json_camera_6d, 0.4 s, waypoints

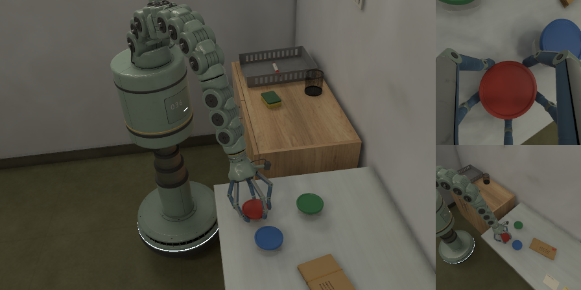R 126 224 1342, 30 91 29, -93 35 -12, 79, tips 0 -46 191, 45 -15 191, 26 35 191, -28 38 191, -45 -15 191. Camera 1797, -8 -78 -62
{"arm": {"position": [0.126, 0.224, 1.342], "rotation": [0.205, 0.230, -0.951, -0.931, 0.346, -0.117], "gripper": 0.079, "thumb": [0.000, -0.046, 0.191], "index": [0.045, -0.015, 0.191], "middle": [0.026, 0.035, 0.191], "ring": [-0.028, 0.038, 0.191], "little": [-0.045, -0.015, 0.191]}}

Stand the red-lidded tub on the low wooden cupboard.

{"arm": {"position": [0.137, 0.180, 1.342], "rotation": [0.205, 0.229, -0.952, -0.931, 0.347, -0.117], "gripper": 0.064, "thumb": [0.000, -0.035, 0.190], "index": [0.029, -0.009, 0.189], "middle": [0.017, 0.024, 0.189], "ring": [-0.018, 0.024, 0.189], "little": [-0.029, -0.009, 0.189]}}
